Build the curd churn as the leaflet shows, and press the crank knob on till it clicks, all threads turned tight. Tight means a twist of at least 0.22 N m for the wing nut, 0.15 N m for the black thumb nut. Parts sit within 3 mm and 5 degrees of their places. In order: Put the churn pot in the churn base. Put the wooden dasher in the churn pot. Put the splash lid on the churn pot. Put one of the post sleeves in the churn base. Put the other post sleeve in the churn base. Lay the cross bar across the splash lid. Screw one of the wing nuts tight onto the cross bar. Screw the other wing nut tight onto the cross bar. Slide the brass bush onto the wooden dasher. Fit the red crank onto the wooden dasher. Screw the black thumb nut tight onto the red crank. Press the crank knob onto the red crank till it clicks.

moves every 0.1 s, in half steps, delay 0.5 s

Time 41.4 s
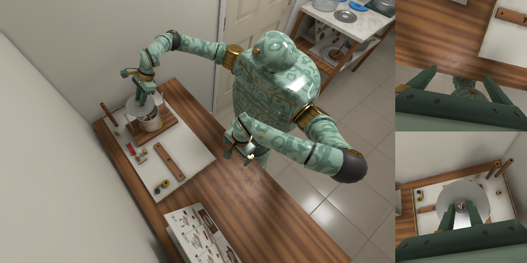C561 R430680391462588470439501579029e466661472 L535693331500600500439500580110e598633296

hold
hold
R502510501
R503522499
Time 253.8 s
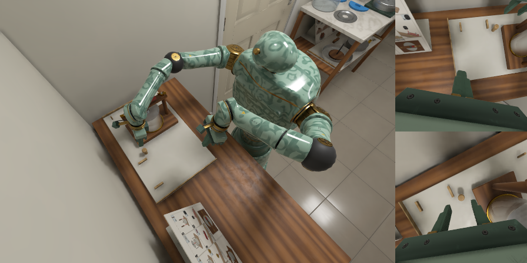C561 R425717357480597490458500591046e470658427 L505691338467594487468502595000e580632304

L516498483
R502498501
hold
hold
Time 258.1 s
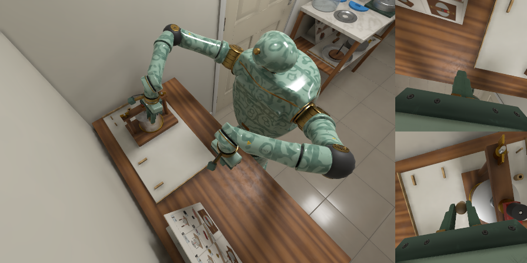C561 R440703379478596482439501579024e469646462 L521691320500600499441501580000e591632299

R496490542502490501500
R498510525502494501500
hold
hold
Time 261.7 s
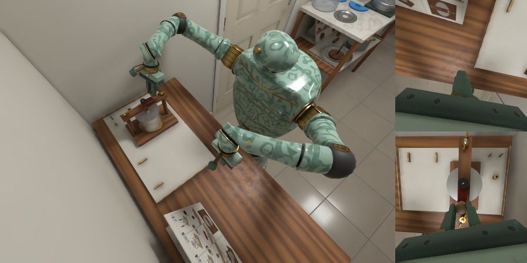C561 R441689408483596479421500562024e474650486 L522691320499600499441501580000e590632299

R499500502502500501514
hold
R499500502
hold
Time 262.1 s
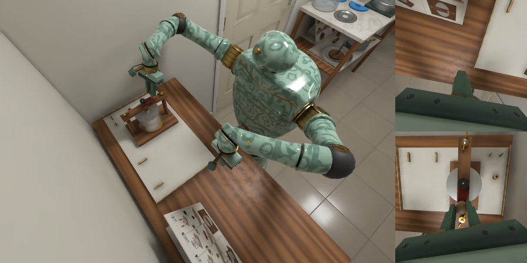C561 R440688408484596479421500562024e474650486 L521691320500600499441501580000e591632299

hold
R502498501
hold
hold
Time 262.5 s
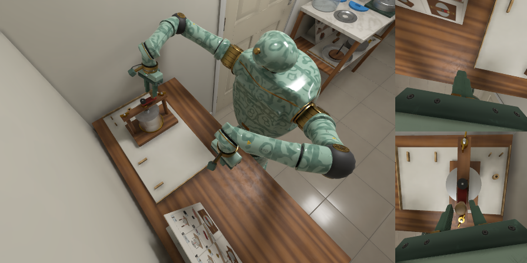C561 R440689408484597479421500562038e474650486 L521691320500600499441501580000e591632299

R500480500
R501458503
R505442509
R511434522
R523444549
R534464575
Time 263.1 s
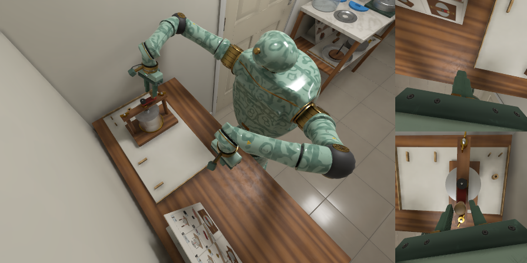C561 R440688409484597480421500562038e474650486 L521691320500600499441501580000e591632299

R536482580e522534561
R533492572e516542550
R525496556
R518496540
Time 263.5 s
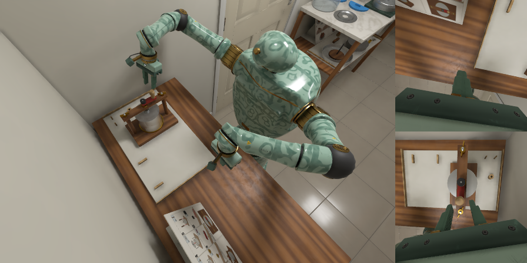C561 R441677411484596480421500562038e476646486 L521691320500600499441501580000e591632299

R511498522
hold
hold
hold
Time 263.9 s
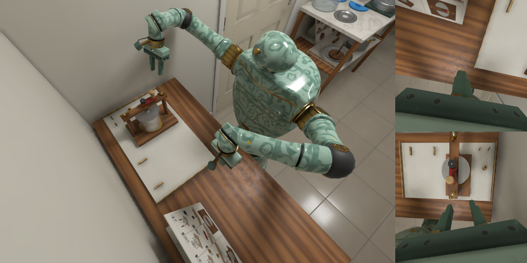C561 R449672428483596479421500562038e481652498 L521691320500600499441501580000e591632299

L502498501502498501540
L502498501502498501540
L500500500500500500540
L500500500500500500521
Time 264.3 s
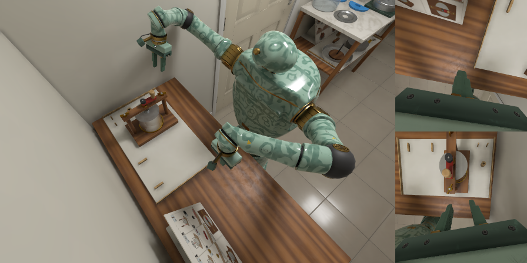C561 R450671432484596479421500562038e483654502 L521691320499600499441501580000e591632299

R502500501
hold
R502498501
hold
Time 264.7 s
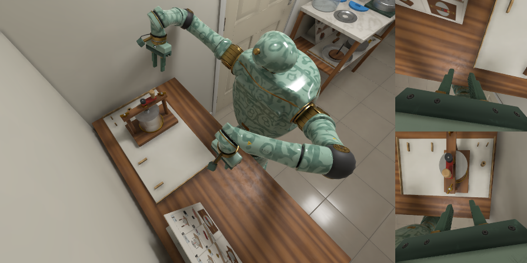C561 R450671432484597480421500562038e482654502 L521691320499600500440500580034e591632298

hold
hold
hold
hold
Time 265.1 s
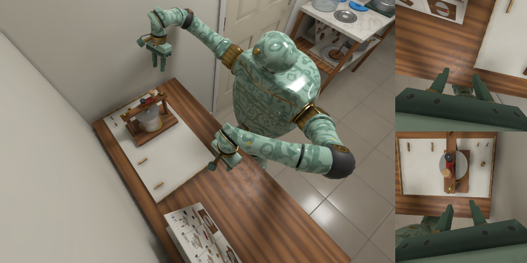C561 R451671432484597480421500562038e483654502 L521691320499600500440500580055e591633298

hold
hold
hold
hold
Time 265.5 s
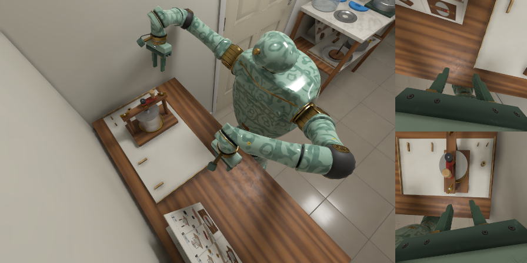C561 R451671432484597480421500562038e483654502 L521691320499600500440500580055e591633298

hold
hold
hold
hold
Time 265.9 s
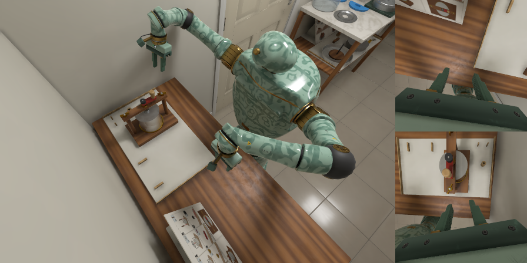C561 R451671432484597480421500562038e483654502 L521691320499600500440500580055e591633298

done
